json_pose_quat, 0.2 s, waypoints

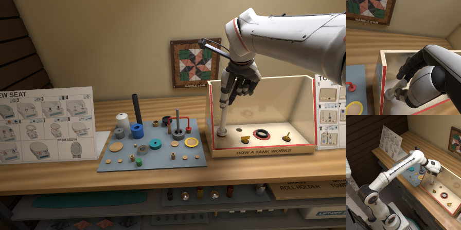R 569 19 202, 5 18 -98, 80 -60 -7, 23, tips 21 44 176, 34 89 178, 9 89 178, -14 58 89, -31 56 80. Base. Camera -14 215 531, 84 1 -54, -2 -100 -5
{"arm": {"position": [0.569, 0.019, 0.202], "rotation": [0.071, -0.892, -0.442, -0.063], "gripper": 0.023, "thumb": [0.021, 0.044, 0.176], "index": [0.034, 0.089, 0.178], "middle": [0.009, 0.089, 0.178], "ring": [-0.014, 0.058, 0.089], "little": [-0.031, 0.056, 0.080]}, "base": [0.000, 0.000, 0.000]}

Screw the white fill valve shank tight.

{"arm": {"position": [0.569, 0.018, 0.203], "rotation": [0.086, -0.881, -0.460, -0.065], "gripper": 0.018, "thumb": [0.022, 0.047, 0.176], "index": [0.034, 0.085, 0.178], "middle": [0.009, 0.083, 0.177], "ring": [-0.014, 0.057, 0.094], "little": [-0.030, 0.055, 0.084]}, "base": [0.000, 0.001, 0.000]}
